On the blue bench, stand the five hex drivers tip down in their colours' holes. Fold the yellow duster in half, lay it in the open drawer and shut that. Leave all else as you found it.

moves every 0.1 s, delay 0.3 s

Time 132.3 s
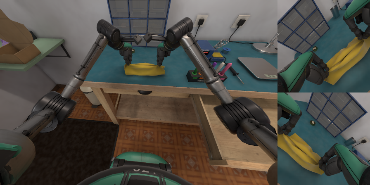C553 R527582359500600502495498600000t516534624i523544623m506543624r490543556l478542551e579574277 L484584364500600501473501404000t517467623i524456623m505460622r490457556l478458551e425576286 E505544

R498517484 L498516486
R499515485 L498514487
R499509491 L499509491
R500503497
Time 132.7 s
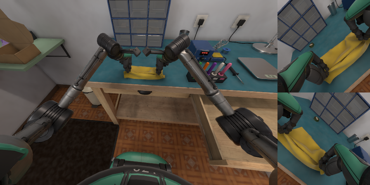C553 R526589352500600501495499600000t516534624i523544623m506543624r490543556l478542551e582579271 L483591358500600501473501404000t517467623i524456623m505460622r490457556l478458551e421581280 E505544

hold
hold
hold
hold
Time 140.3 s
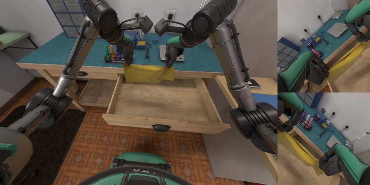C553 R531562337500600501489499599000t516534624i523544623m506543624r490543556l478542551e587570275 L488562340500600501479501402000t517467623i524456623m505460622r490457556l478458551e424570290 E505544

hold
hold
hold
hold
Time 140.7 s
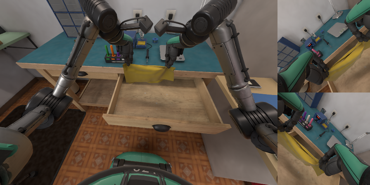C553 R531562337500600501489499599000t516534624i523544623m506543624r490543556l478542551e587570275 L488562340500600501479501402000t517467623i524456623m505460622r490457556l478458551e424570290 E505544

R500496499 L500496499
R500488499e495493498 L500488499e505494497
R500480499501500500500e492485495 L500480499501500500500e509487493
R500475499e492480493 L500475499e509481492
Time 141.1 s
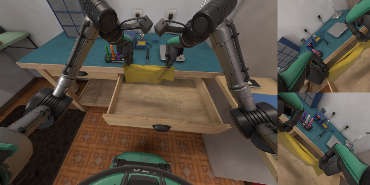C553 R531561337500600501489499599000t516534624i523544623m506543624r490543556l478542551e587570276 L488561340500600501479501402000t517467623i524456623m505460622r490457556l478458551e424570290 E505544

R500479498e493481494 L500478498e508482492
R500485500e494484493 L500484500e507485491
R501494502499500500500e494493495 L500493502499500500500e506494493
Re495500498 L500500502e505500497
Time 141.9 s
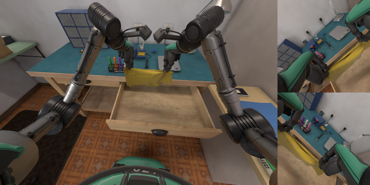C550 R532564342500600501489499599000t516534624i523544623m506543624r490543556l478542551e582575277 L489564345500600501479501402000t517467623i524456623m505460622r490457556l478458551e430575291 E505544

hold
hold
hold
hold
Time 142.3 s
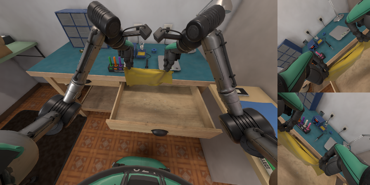C550 R532564342500600501489499599000t516534624i523544623m506543624r490543556l478542551e582575277 L489564345500600501479501402000t517467623i524456623m505460622r490457556l478458551e430575291 E505544

hold
hold
hold
hold
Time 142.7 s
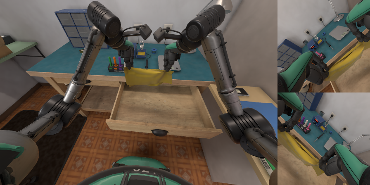C550 R532564342500600501489499599000t516534624i523544623m506543624r490543556l478542551e582575277 L489564345500600501479501402000t517467623i524456623m505460622r490457556l478458551e430575291 E505544

hold
hold
hold
hold
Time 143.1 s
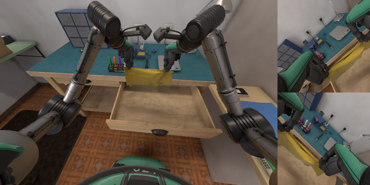C550 R532564342500600501489499599000t516534624i523544623m506543624r490543556l478542551e582575277 L489564345500600501479501402000t517467623i524456623m505460622r490457556l478458551e430575291 E505544

hold
R501520510 L501520510
R502540520 L502540521
R503550525 L502550526
R503549526 L502548526
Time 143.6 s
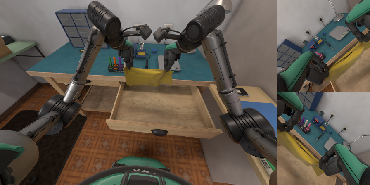C550 R532567343500600502489498599000t516534624i523544623m506543624r490543556l478542551e583576277 L489567347500600501479501402000t517467623i524456623m505460622r490457556l478458551e430576290 E505544

R504549525 L502549526
R503549523 L502549525
R503549521501501499500 L502548523
R502548519 L502547520501501500500
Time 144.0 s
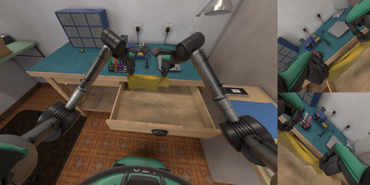C550 R533587354500600501489499599000t516534624i523544623m506543624r490543556l478542551e583581271 L490588358500600500478500402000t517467623i524456623m505460622r490457556l478458551e429581285 E505544

R502545512 L501545514
R501542505 L500542507
R500539497 L500540499
R500535491 L499536492
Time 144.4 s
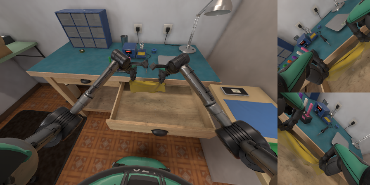C550 R534605361500600501490499599000t516535624i523544623m506543624r490543556l478542551e581585269 L490605365500600500478500403000t517467623i524456623m505460622r490457556l478458551e430585282 E505544

R499529484 L498530485
R498524478 L497524479
R497519474 L497520475
R497517472e511507479 L498517472e486508481
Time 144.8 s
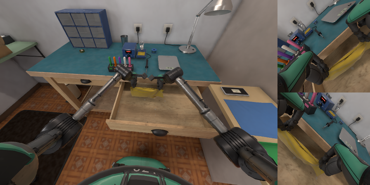C550 R534621360500600501490499600000t516534624i523544623m506543624r490543556l478542551e581590262 L490621364500600501478501403000t517467623i524456623m505460622r490457556l478458551e429590276 E505544

R498516472 L497517472
R498517472 L497517473
R497518472 L497518473
R497518473 L497518473
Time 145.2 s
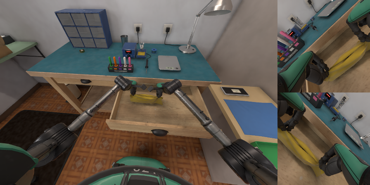C550 R533629349500600502490498600000t516534624i523544623m506543624r490543556l478542551e585593253 L489630353500600502478502403000t517467623i524456623m505460622r490457556l478458551e423594268 E505544

R497517474 L498517474
R498516474 L498516474
R498515475 L497515476
R498513477 L498514477
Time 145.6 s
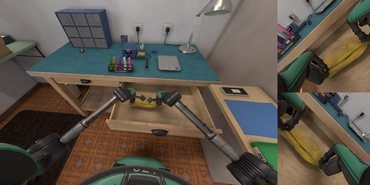C550 R531637337500600502490498600000t516534624i523544623m506543624r490543556l478542551e587596244 L488638341500600501478501403000t517467623i524456623m505460622r490457556l478458551e419597259 E505544

R498511478 L498512478
R498510480 L498510479
R499506487 L499506487
R499502495500499500500
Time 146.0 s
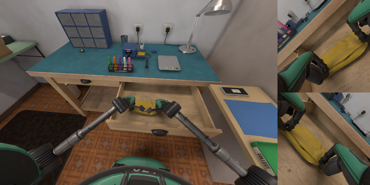C550 R531643327500600502491498600000t516534624i523544623m506543624r490543556l478542551e589597236 L487644331500600501478501403000t517467623i524456623m505460622r490457556l478458551e416598251 E505544

R500500500
hold
hold
hold
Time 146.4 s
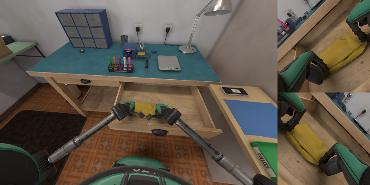C550 R530645323500600502490498599000t516534624i523544623m506543624r490543556l478542551e590597233 L487646327500600501478501403000t517467623i524456623m505460622r490457556l478458551e415598249 E505544

hold
hold
hold
L499500501
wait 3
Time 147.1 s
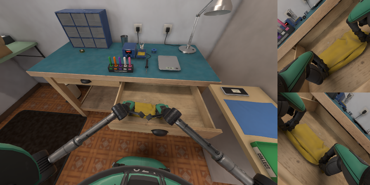C550 R530645323500600502490498599000t516534624i523544623m506543624r490543556l478542551e590597233 L487646327500600501478501403000t517467623i524456623m505460622r490457556l478458551e415598249 E505544

Rt502524491i497493497m499494495r499500501 Lt500482493i496507496m499502497r500500501
Rt501510496i500505501m500506499r500498503l501498502 Lt499492498i499496501m501490502r500502503l501502502
Rt500495500i502518502m500516501r500499505l500499504 Lt498504501i501481502m501477504r500502505l500501504
Rt499489501i501519501m501520502r500498505l500498505 Lt498510502i501480502m501477504r500502508l500502505
Rt499485502i501520500m500518501r500499504 Lt498512502i500483501m499482502
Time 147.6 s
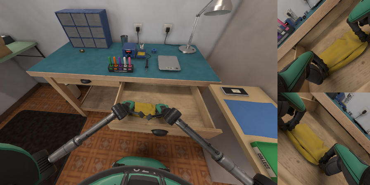C550 R530645323500600502490498599000t516536624i523545624m505545623r490542557l478541552e590597233 L487646327500600501478501403000t517466622i523454624m506458621r490458557l478459552e415598249 E505544

Rt499492501i499513500m500512501r500500502l500500502 Lt499507501i500489500m499489500r500500504l500500502
Rr500500502l501500502 Li500495499m500494500r500500502l501500502
Ri499501500r500500502
Rr500500502l500500502 Ll500500502
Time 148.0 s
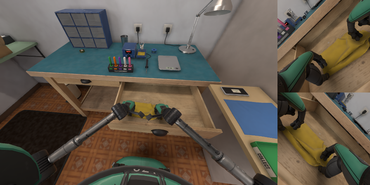C550 R530645323500600502490498599028t515524624i524568625m506567625r490541562l478539556e590597233 L487646327500600501478501403027t515476624i523433626m506433625r490460565l478461557e414598249 E505544

Rr500500502l500500502 Ll500500502
R500500496 L500499496
R499500489r500499501 L499499489
R498497484 L499497484e492498493
R498492484 L499493484
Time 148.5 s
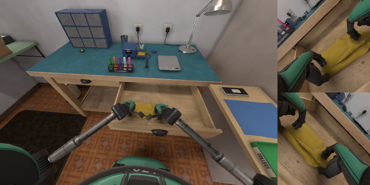C550 R530645323500600502490498599030t515524624i523569625m506569625r490541565l478539559e590597233 L487646327500600501478501403031t515476624i524430625m507430625r490460566l478461559e414598248 E505544

R499485489 L499486489
R500479494 L499479493
R499474497 L500473496
R499470498e504496508 L500470497
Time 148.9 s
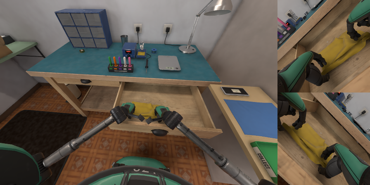C550 R530641316500600502490498599030t515524624i523569625m506569625r490540566l479539560e592596229 L486643321500600501478501403031t515476624i524430625m507430625r490460566l479461560e411597246 E505544

R499476498 L500476498
R500488499 L500488499
hold
hold
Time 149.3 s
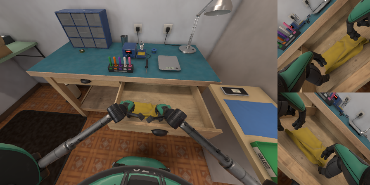C550 R529631315500600502490498599030t515524624i523569625m506569625r490540566l479539560e594595231 L486632319500600501478501403031t515476624i524430625m507430625r490460566l479461560e410596247 E505544

hold
hold
R505492501 L500504506496499501500t500497500i500501500m500502500
R511485502 L501508513492498502500t500495500i500503500m500505500
R514482503 L502508516491499502500t500495500
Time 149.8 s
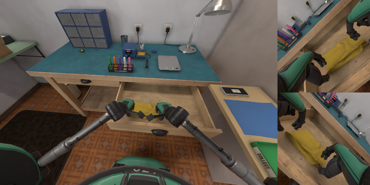C550 R530630315500600502490498599030t515524624i523569625m506569625r490540566l479539560e594595231 L486631319500600501478501403031t515476624i524430625m507430625r490460566l479461560e410596247 E505544

R514483503 L502508515491499502500t500495500i500503500m500505500
R514482503 L501508515490498502500t500496500i500503500m500505500
R513483502 L501508514490498501500t500496500i500503500m500505500
R508489501 L501510513492499501500t500496500i500503500m500505500
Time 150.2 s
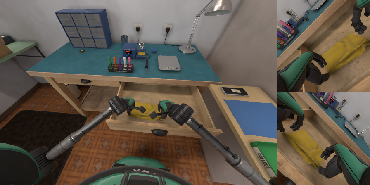C550 R534624316500600502490498599030t515524624i523569625m506569625r490540566l479539560e598593232 L486634324497600490479490403022t515472624i524433625m507435625r490460566l479461560e416597254 E505544

L500511511493499502500t500496500i500503500m500505500
L500513504495499501500t500496500i500503500
R500499500 L500516497t500497500i500503501
L499515491499500500500i500503500
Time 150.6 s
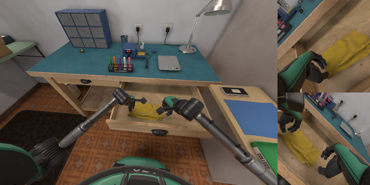C550 R538619317500600502490498599030t515524624i523569625m506569625r490540566l479539560e600591232 L487639330495597476482475405011t515466624i524437625m507442625r490460566l479461560e422597261 E505544

L499511489i500505500
R500500500 L499507487t500497499i500501499m499502499
L499505487t500492498i499502499m499504499r500500498l500500498
L498504486t499500500i500501500m500499500r500499500l501500500
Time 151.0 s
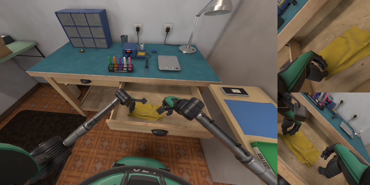C550 R538618317500600502490498599030t515524624i523569625m506569625r490540566l479539560e600591232 L486645327495596473483472405006t515463625i524441625m507444625r490460566l479461560e422598259 E505544

L498502487t500502501m500498501r500500501
L499493490t500504501r500500501l500500501
L500484495
L500476499e497496507
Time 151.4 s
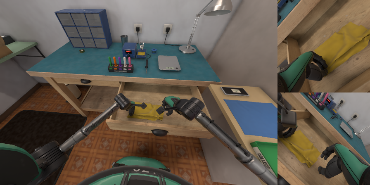C550 R538619317500600502490498599030t515524624i523569625m506569625r490540566l479539560e600591232 L486646322495596473483473405001t515460624i523443625m506445625r490460565l479461559e420599254 E505544

L500474501
L500483500
L500494500
L500499500
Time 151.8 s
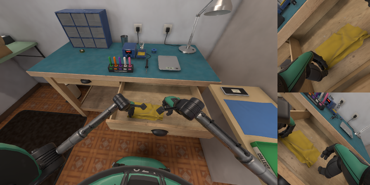C550 R538619317500600502490498599030t515524624i523569625m506569625r490540566l479539560e600591232 L486639320495596473483473405004t515462624i524443625m506444625r490460566l478461560e419597256 E505544

hold
hold
R499507507500501500500t500495500i500505500m500505500 L502500509503502499500t500506500i500495500m500494500
R497513515500502500500 L504501518506505498500t500512500i500489500m500489500
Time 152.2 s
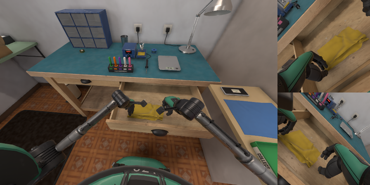C550 R538619317500600502490498599030t515524624i523569625m506569625r490540566l479539560e600591232 L486636320495596473483473405004t515462624i524443625m506444625r490460566l478461560e419597257 E505544

R496516519 L506501523508506498500t500512500i500489500m500489500
R496516519500501500500 L506501522508506498500
R496516518500502500500 L505501522508506498500t500503500
R496516517 L505501522508506498500
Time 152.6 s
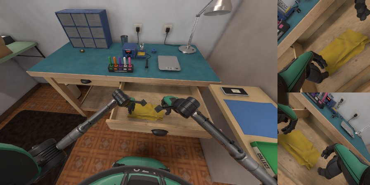C550 R537623322500600501491499600039t514520624i523574625m506574625r490540566l479539560e597593235 L487637327496598480477480405023t515472624i524434625m506434625r490460566l478461560e419597258 E505544

R496516518501501500500 L505501522508506497500
R496516518501501500500 L505501522508506497500
R496516518500502500500 L505501522508506497500
R497515516 L505501520508506498500
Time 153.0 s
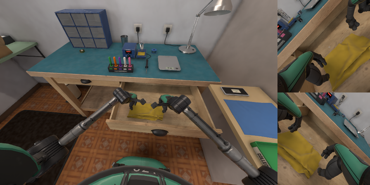C550 R535631331500600501493499600040t514519624i523574625m506574625r490540566l479539560e592595239 L490637338498600493467492406029t515475624i524432625m506431625r490460566l478461560e420596261 E505544

R498509510 L503500513
L501500504502501499500
R500500500
hold
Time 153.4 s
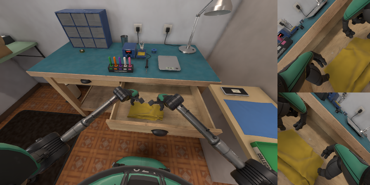C550 R534636336500600501495499600040t514519624i523574625m506574625r490540566l479539560e587596243 L491638345500600501461501408029t515475624i524432625m506431625r490460566l478461560e421595263 E505544

hold
hold
R501508501t501501500i500499500m500499500 L499508503499500501500t500498500m500501500
R502516502499500500500 L499516504t500494499i500502500m500503499r500500499l500500499
R502519502498500500500 L500519504498500500500t500497500i500501500m500502500r499500500l501500500
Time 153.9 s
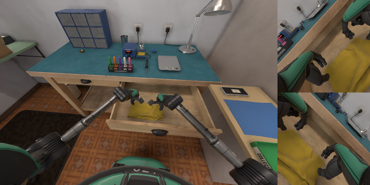C550 R534636336500600501495499600040t514519624i523574625m506574625r490540566l479539560e587596243 L492638345500600501460502408029t515475624i524432625m506431625r490460566l478461560e420595263 E505544

R502517502 L500517504498500500500t500497500m500501500r499500500
R501513501499500500500 L500513503t501493498i500503499m500504499r500500498l500500499
R500510500 L500510501t500499500i500500501m500501500r501500500l500500501
R500508500 L500509500t500503500i500501500l500500501
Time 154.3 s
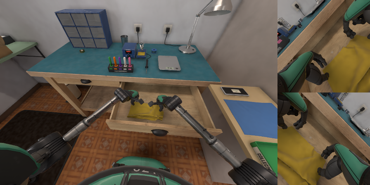C550 R535643337500600499495501600038t515520624i523573625m506573625r490540566l479539560e586597243 L491645347500600499460499408023t515471624i524433625m506433625r490460566l479461559e422596264 E505544

R500507499 L500507500t499505501r500500501l500500501
L500504500i500501500
R500501500
hold
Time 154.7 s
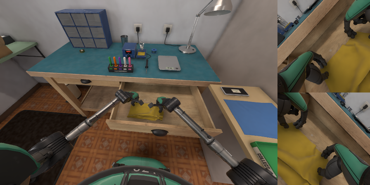C550 R535647337500600498495502600038t515520624i523573625m506573625r490540566l479539560e585597243 L491649347499600499460499408022t515471624i524434625m506435625r490460566l479461560e423596264 E505544

hold
L500501500
Rt500503500i500497500m500497500 Lt500498500i500503500m500502500
Rt500505500i500495500m500495500 L500501500t500496500i500505500m500505500
Rm500495500 Li500505500
Rt500504500i500495500m500495500 Lt500496500i500506500m500505500
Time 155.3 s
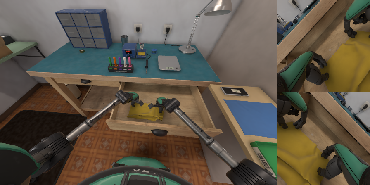C550 R535647337500600499495501600037t515521624i523572625m506573625r490540566l479539560e585597243 L491650347500600499460499408022t515472624i524435626m506435625r490460566l478461560e423596264 E505544

Rt500504500i500495500m500495500 Lt500496500i500506500m500505500
Rt500504500i500495500m500495500 Li500506500m500505500
Rt500504500i500495500m500495500 Lt500496500i500506500m500505500
Rt500505500i500495500m500495500 Lt500496500i500506500m500505500
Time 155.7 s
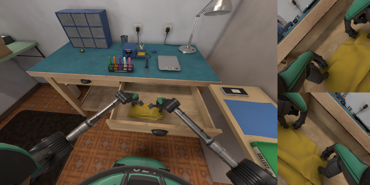C550 R535647337500600499495501600024t515526624i523565625m506565625r490540566l479539560e585597243 L491650347500600499460499408010t515467624i524443626m506442625r490460566l478461560e424596264 E505544

Rt500505500i500495500m500495500 Lt500495500i500507499m500505500
Rt500505500i500495500m500495500 Lt500495500i500507498m500505500
Rt500505500i500495500m500495500 Lt500495500m500505500
Rt500505500i500495500m500495500 Lt500494500m500505500
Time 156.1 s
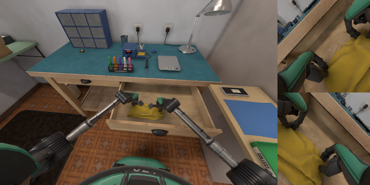C550 R535647337500600499495501600015t515530625i523560625m506560625r490540566l479539560e585597243 L491650347500600499460499408001t515464624i524448626m506447626r490460566l478461560e424596264 E505544

Rt500506500i500494500m500495500 Lt500493500m500504499
Rt500506500i500494500m500494500 Lt500492499
Rt500506499i500494499m500494499 Lt500494498i499499500
Rt500507499i500494498m500494499 Lt501485494i497505498m499509495r500500499l501500498
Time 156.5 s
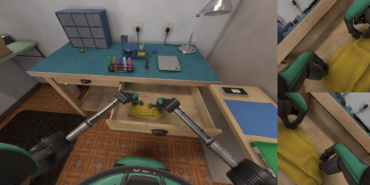C550 R535647337500600499495501600003t515536625i524553626m506553626r490540566l479539560e585597243 L491649347500600499460499408000t515461626i525452625m506450627r490460566l478461560e424596264 E505544

Rt500508498i499496499m500497498 Lt502475489i496510496m498514492r500500497l501500497
Rt501519494i497491497m499492496r500501498l500500498 Lt503469485i495514494m498517490
Rt503529487i495486494m498487492r500500497l501500497 Lr500500497l501500497
Rt503533485i495484493m498485491r500500497 Lm498513492r500500497
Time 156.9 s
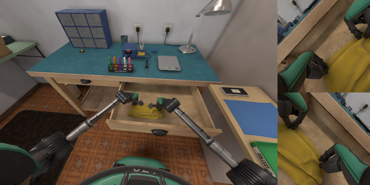C550 R535647337500600499495501600000t515537626i525551626m506551626r490540566l479539560e585597243 L491650347500600499460499408000t516457624i524451625m506453625r490460564l479461558e424596264 E505544

Rr500500497l501501497 Li494510495l501500498
Rr500500497 Lt503476488r500500497l500500498
Rr500500497l500500498 Ll500500498
Rr500500497l500500498 Lr500499497l500500498
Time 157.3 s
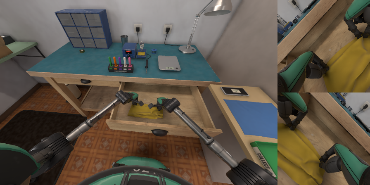C550 R535647337500600499495501600000t515537625i523550626m508551626r490540562l479540556e585597243 L491650347500600499460499408000t516453623i526454624m505455624r490460561l479461555e424596264 E505544

Rl500500498 Ll500499498
Rr500501497l500501498 L500500500
Rl500501498 Lr499499499l500499499
Lt502479489l500499499
Rr499501499l500501499 Lr500499499
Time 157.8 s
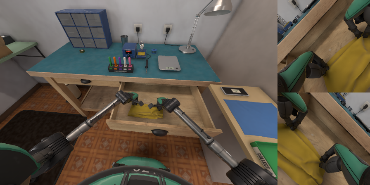C550 R535647337500600499495501600000t515537625i523550626m508551626r490540559l479540553e585597243 L491650347500600499460499408000t516450622i526453625m505457623r491460558l479460552e424596263 E505544

R501499500l500501499 L500497500m499505497r500498499l500499499
R501496500r499502499 L500494500t502482490
R501492500 L500491500
R500488500e504497503 L500489500t502482490
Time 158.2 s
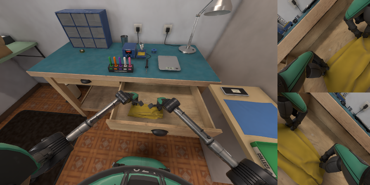C550 R535647337500600499495501600000t515538625i523550626m508550626r490541557l478541551e585597243 L491650347500600499460499408000t516447621i526453624m505461621r490459557l478459551e423596263 E505544

R499485500e505497504 L500485499m499505497
R499484500 L500484499
R500490501 L500491500
Lt499509503i498497501m501489504l500500501
